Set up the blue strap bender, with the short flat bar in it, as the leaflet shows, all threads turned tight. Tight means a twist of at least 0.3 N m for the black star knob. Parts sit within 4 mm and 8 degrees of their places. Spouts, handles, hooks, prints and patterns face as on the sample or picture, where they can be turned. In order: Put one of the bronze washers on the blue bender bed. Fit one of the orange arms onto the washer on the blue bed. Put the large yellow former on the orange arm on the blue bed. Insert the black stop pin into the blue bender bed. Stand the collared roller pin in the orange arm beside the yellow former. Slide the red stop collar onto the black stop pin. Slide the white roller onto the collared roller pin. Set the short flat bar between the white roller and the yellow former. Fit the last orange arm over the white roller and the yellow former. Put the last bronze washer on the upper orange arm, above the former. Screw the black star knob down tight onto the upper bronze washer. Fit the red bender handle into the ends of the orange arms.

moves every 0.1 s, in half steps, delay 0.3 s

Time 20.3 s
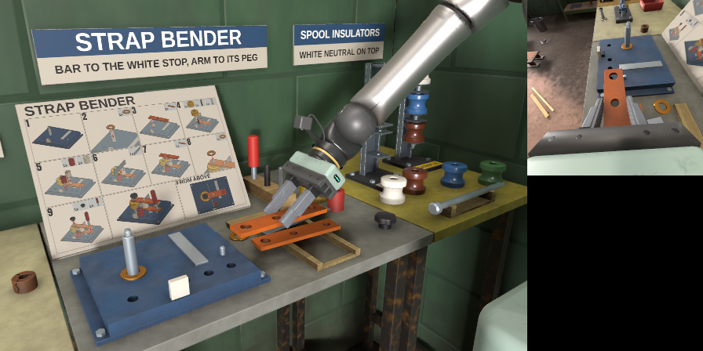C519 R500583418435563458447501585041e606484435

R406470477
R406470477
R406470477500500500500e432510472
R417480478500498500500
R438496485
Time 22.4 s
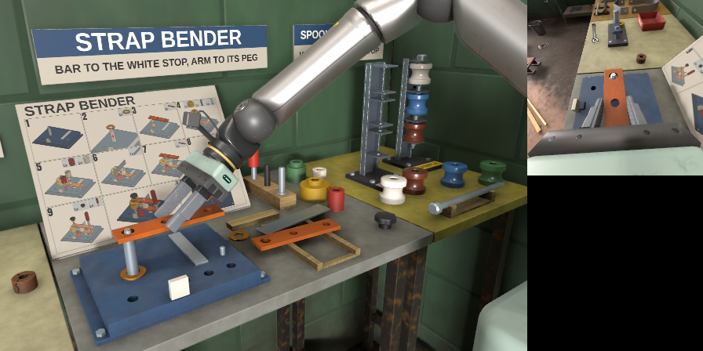C519 R457580407435563457445500584041e569491425

R503556500
R502546499500502500500
R502530499500504500500
R503514500
hold
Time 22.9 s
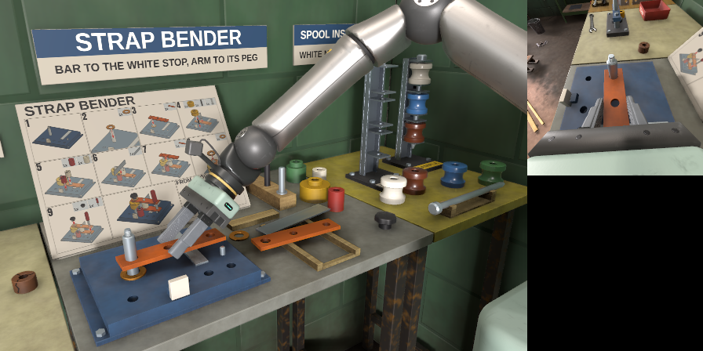C519 R457593407435563457445500584041e567499430

hold
R500500500500500500540
R500500500500500500540
R500500500500500500540
R502500499500500500514
hold
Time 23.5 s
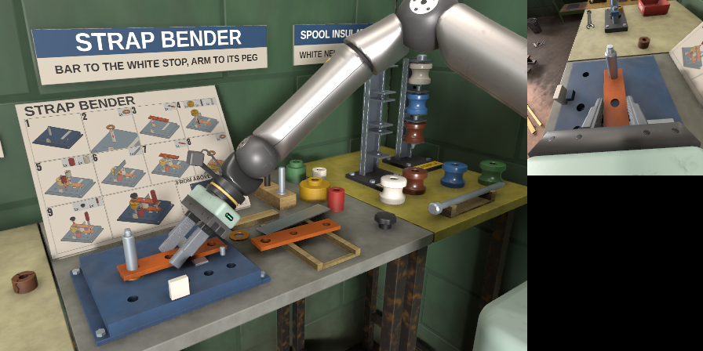C519 R457595406434563459446500584043e566502432

R500500500
hold
hold
hold
R500494500
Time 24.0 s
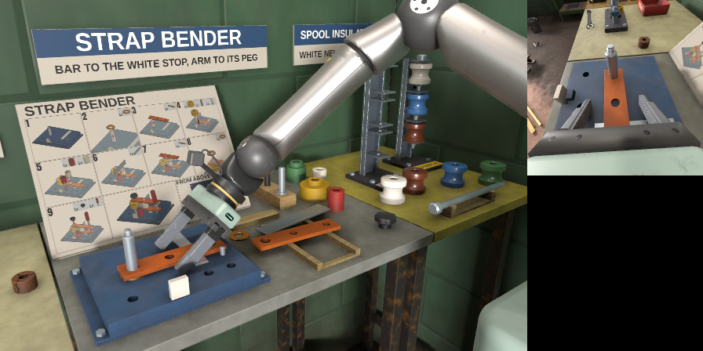C519 R457595406434563459447500585088e566502432

R502484503
R514470515499504498500
R528458529500506497500
R545454548502510496500
R558458564503514495500e558450496
R565466574503516495500
